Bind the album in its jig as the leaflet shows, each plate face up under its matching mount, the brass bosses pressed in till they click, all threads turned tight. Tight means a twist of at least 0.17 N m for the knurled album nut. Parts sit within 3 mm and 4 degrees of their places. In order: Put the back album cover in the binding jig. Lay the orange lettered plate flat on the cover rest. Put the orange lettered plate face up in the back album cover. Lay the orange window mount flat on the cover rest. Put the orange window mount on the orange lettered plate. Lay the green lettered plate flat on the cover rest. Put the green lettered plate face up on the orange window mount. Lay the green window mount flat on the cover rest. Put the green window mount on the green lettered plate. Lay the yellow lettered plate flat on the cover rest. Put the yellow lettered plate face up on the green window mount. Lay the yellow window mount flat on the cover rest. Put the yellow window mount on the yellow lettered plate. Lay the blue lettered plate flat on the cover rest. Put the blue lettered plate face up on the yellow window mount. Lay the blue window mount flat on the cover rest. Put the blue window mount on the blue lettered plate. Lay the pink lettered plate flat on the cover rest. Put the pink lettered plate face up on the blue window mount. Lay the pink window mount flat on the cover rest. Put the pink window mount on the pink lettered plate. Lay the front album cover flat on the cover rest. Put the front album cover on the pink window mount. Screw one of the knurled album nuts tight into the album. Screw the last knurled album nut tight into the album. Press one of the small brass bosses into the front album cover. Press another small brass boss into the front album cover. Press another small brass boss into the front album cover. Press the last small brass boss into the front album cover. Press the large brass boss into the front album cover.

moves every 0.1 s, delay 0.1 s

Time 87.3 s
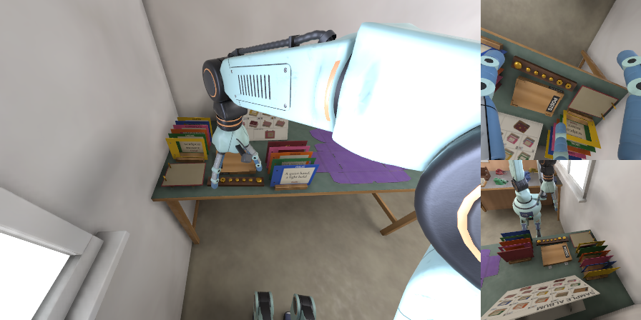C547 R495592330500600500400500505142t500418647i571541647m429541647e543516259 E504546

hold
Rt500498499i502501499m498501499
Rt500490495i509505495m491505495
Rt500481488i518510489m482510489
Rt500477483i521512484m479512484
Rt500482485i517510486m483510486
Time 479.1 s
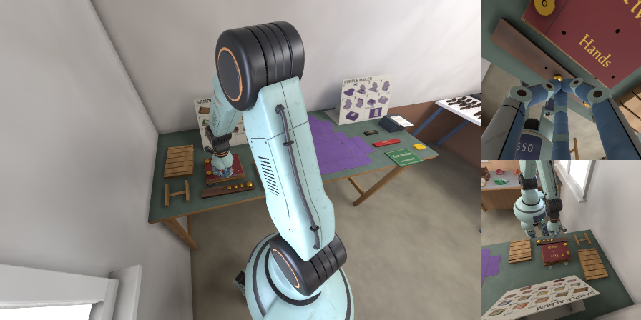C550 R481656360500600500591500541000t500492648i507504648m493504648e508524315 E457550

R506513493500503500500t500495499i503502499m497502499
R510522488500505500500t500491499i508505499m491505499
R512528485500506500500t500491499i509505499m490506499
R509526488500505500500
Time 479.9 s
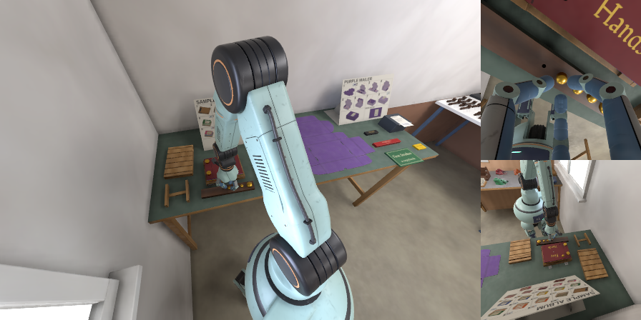C550 R487671353500600500595500532022t500481646i516509646m484509647e504530321 E457550

R500500500
R500502500
R500505501
R500506501
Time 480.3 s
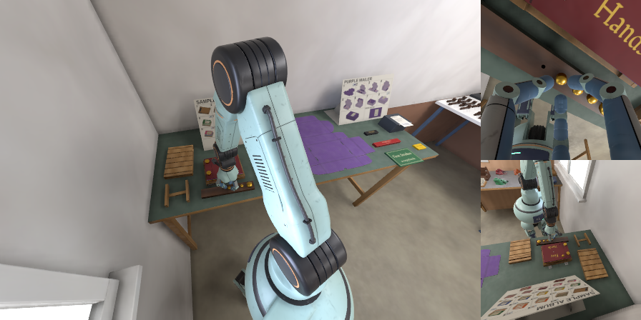C550 R487672353500600500595500532022t500481646i516509646m483509647e504531322 E457550

R499506501
R499505501
R499505501
R500505500
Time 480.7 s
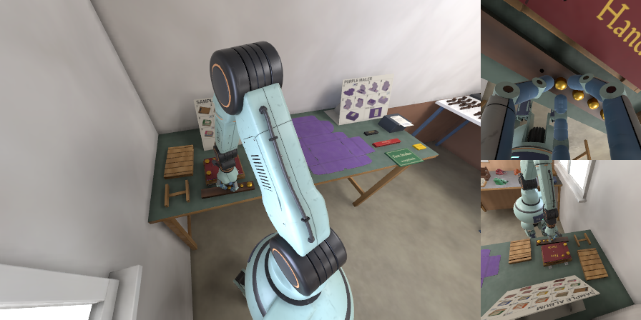C550 R486674354500600500595500532022t500481646i516509646m483509647e503532323 E457550

R500506500
R500506500
R500505500
R500500500
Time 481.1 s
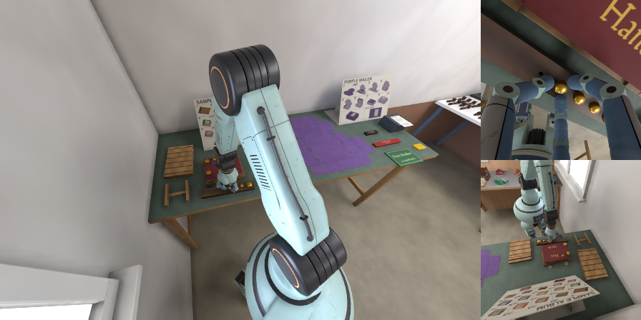C550 R486676354500600500595500532022t500481646i516509646m484510646e502533324 E457550

Ri500500501
hold
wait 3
Rt500504500i495498500m504498500
hold
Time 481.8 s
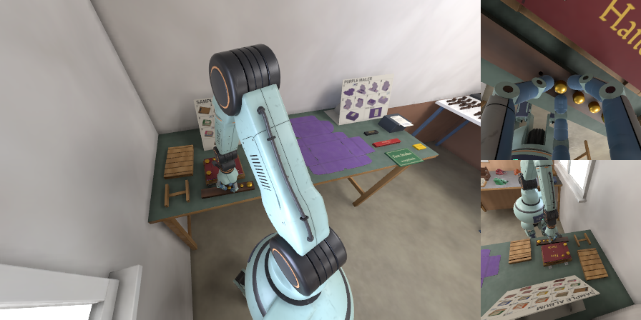C550 R486675354500600500595500532022t500481646i516509647m483510647e503533324 E457550

Rt500505500i495497500m504497500
R500501500t500504500i495497500m504497500
Rt500501500i499499499m501499499
Rt500503498i495497497m506497497
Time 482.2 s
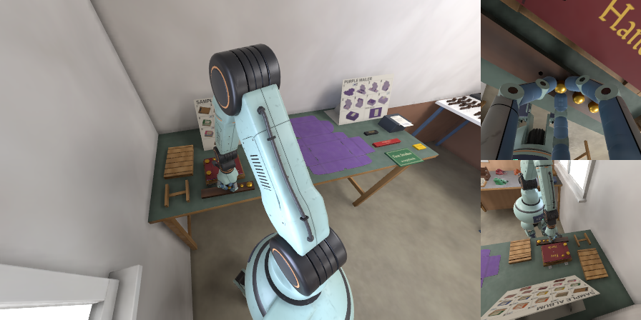C550 R486675354500600500595500532014t500485647i512507647m486508647e503533324 E457550

Rt500504497i494496496m507497496
Rm506497497
Ri494497497
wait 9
R500499500
R500497500
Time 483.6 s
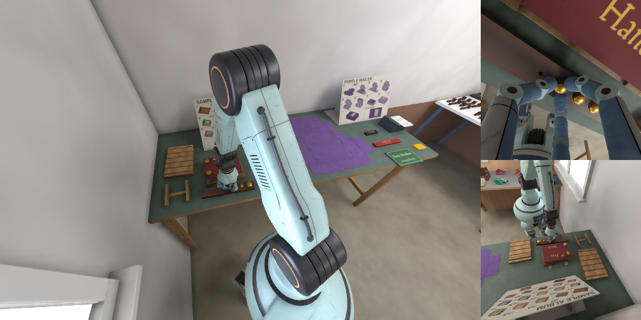C550 R486675354500600500595500532013t500485646i512507646m487507646e503533324 E457550

R500489500
R499481501500499500500
R492470509500492500500
R484465518499482500500
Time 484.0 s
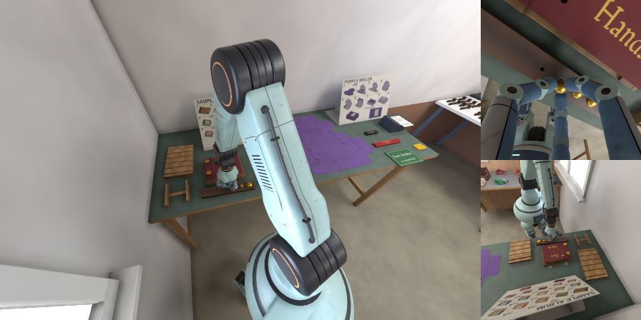C550 R486671354500600500595500532013t500485646i512507646m487507646e504530321 E457550

R475474528499473500500
R469489534499468500500
R476504527499475500500
R486513516500485501500
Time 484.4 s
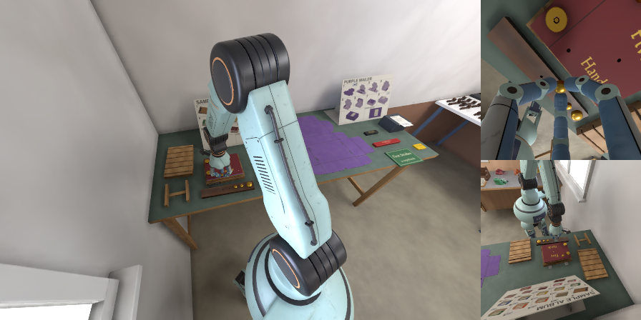C550 R474660367501600499573500568013t500485646i512507646m487507646e502531322 E457550

R494511506501494501500
hold
R500500500
R500500500500500500500
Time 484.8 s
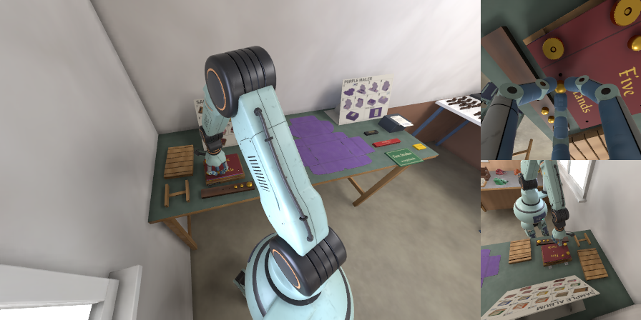C550 R472664369500600500567500575013t500485646i512507646m487507646e501534324 E457550

hold
hold
R495502501
R490504502
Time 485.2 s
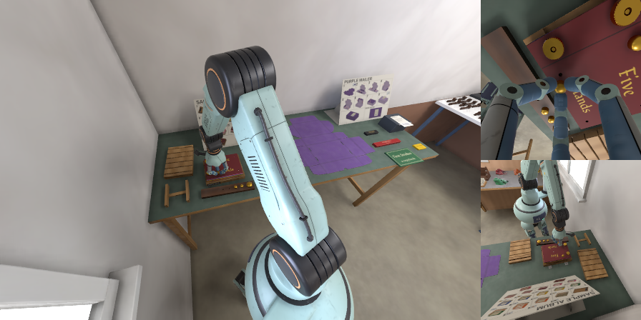C550 R472664369500600499566500575013t500485646i512507646m487507646e501534324 E457550

R492503502
hold
hold
hold
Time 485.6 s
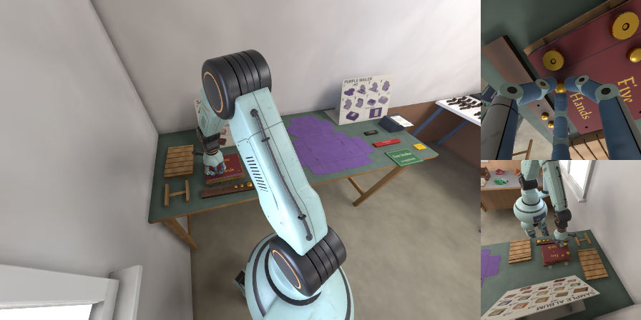C550 R469665370500600499567500575013t500485646i512507646m487507646e499535324 E457550

R500501500t500506497i491495495m509495495
R501502500t500508496i488494493m512493493
R501504500
R501505500
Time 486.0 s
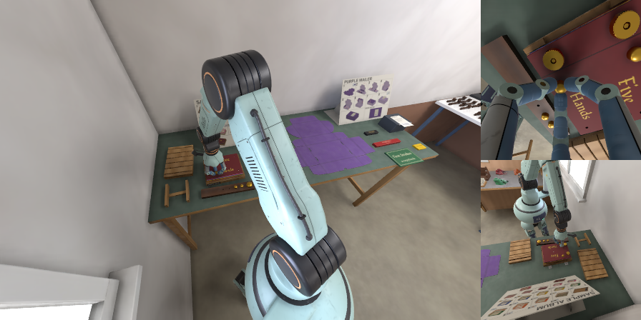C550 R469665370500600499567500575012t500486646i511507646m487507646e499536325 E457550

R500505500i489494494
R500506500t500508497
R500506500
hold
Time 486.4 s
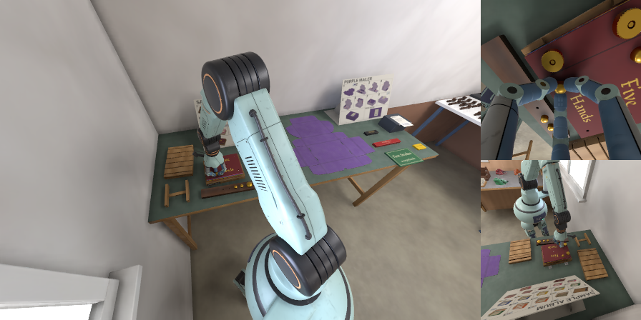C550 R469667370500600500567500575011t500486646i511506646m487507646e498537326 E457550

R500500501
R500500500
hold
hold
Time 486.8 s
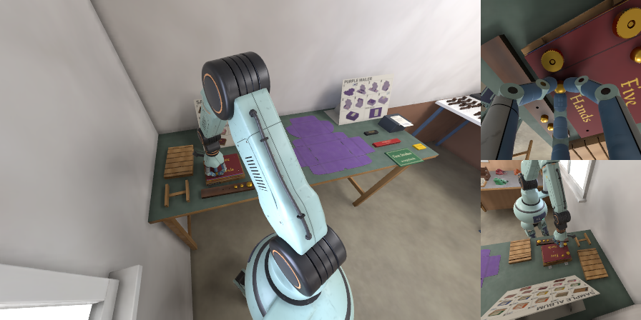C550 R470667370500600499567500575011t500486646i511506646m487507646e499536325 E457550

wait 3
R500499500
R500498500
hold
Rt500508496i490494495m511495495
Rt500503498i497498499m505499498
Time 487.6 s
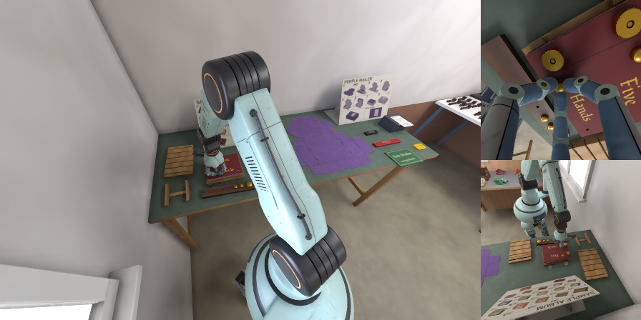C550 R469666370500600500567500575007t500488645i509505645m490505645e499536325 E457550

hold
R500500500i498499499m503500499
R502492498500502500500t500500501i499500500m501500500
R508484495500505500500t500499501i501500500m499500500
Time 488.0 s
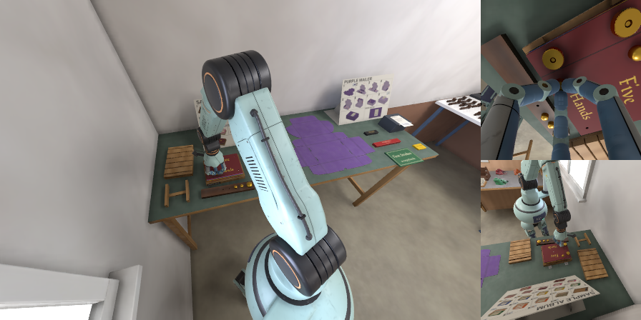C550 R470665370500600499567500574005t500490644i509505645m491506644e499536325 E457550

R524492485500514500500t500495501i505503501m495502501
R540505475500524500500t500494501i507504501m494503501
R546512472500528500500t500494501i506504501m494503501
R544514474500526500500t500496501m496502501
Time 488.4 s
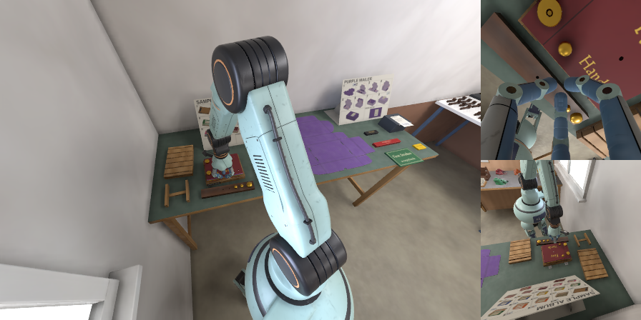C550 R483664362500600500584501554014t500485645i513507645m487507645e505530321 E457550

R530516482500518499500m498501501
R517517489500511499500i501501501m499501501
R507511495
hold
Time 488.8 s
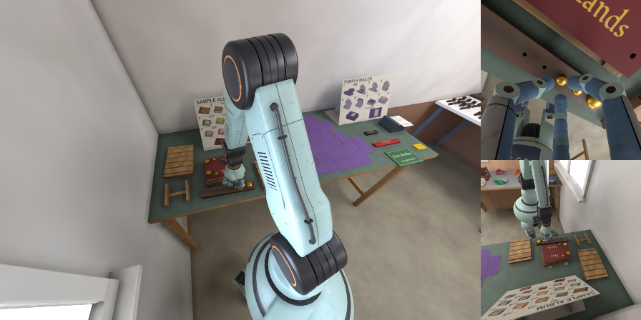C550 R494671355500600500595500532021t500482646i516509647m484509646e509529322 E457550

R500500500
hold
R500501500
R500503500
R499505501
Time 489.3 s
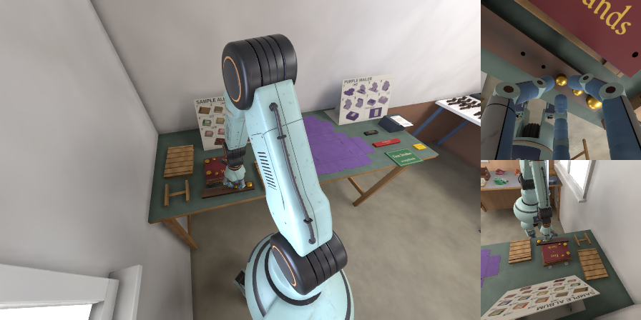C550 R494671355500600500595500532021t500482646i516510647m484509646e508530323 E457550

R499505501
R500506500
R500506500
R500506501
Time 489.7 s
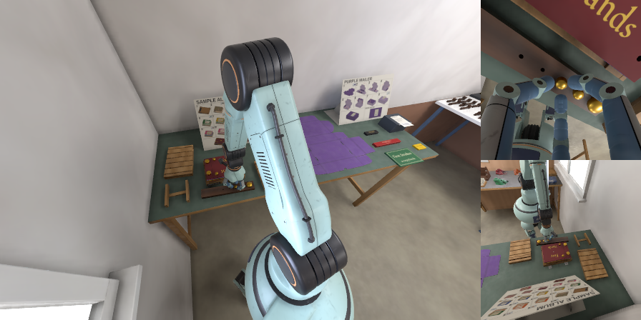C550 R494674355500600500595500532021t500482646i516510647m484509646e507532325 E457550

R500505501
R500505500
R500506499
R500500499
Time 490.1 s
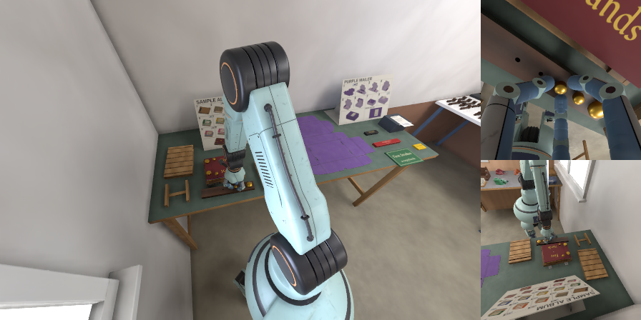C550 R494675356500600500595500532021t500482646i516509646m484509646e507533326 E457550

Rt500499501
hold
R500500500
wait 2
Rt500505500i496497500m504498500
R500501500
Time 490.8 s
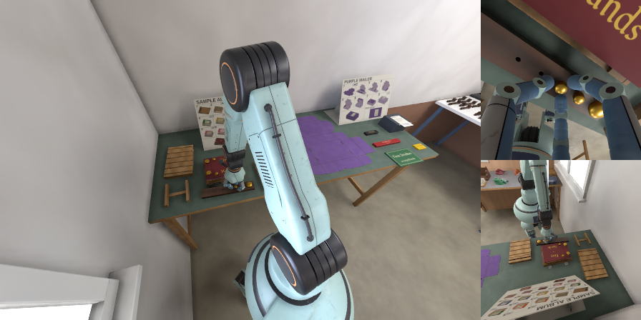C550 R494675355500600500595500532021t500481647i516510647m484509646e507532326 E457550

Rt500506500i495497500m504498500
Rt500505500i495497500m502499500
Rt500502499i497498499m503498499
Rt500505497i494496496m507496496
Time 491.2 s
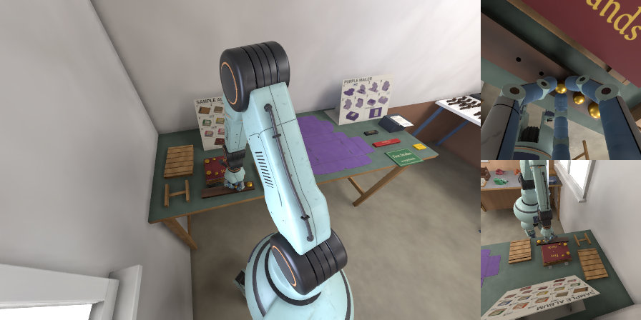C550 R494675356500600500595500532014t500486648i513507648m486508647e507532326 E457550

hold
hold
Rt500504498i495497497m505497497
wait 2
R500500500
R500498500
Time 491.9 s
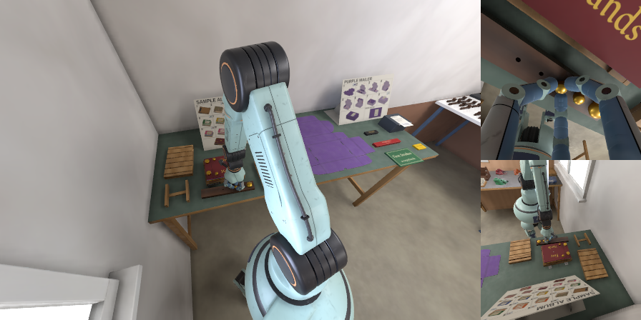C550 R494675355500600500595500532013t500486646i512507646m487508646e507533326 E457550

R500491500
R500482502
R499472512500501500500
R497465523500502500500
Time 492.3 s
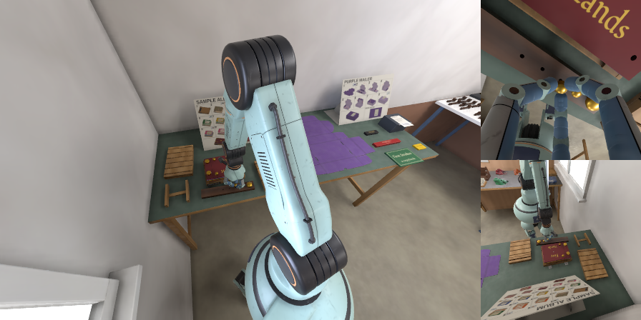C550 R494668358500600500595500532013t500486646i512507646m487508646e510528322 E457550

R496464535500503500500
R496468546499503500500
R498479554499503500500
R500492556500503500500
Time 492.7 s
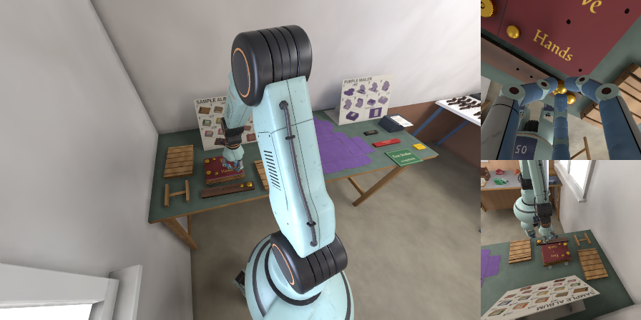C550 R492655374499600500596501528013t500486646i512507646m487508646e512526321 E457550

R501507556501503499500
R502519551501503499500
R502524535
R502521518501501501500
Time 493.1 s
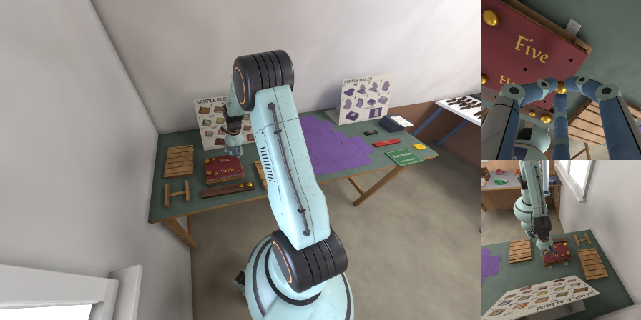C550 R493660397501600499597500524013t500486646i512507646m487508646e512540336 E457550

R501513507
hold
hold
Ri494498497
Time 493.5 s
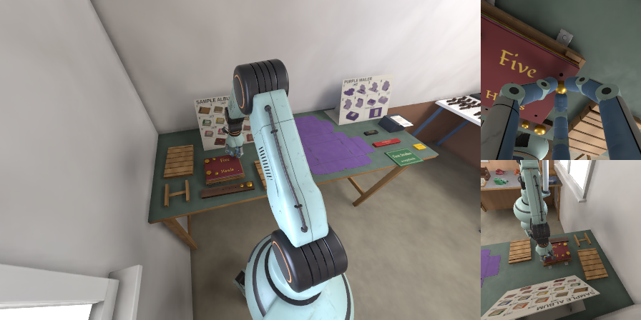C550 R493664399500600500597500523013t500486646i512507646m487508646e512543338 E457550

R499501501
R496502504
R493504507
R495503505
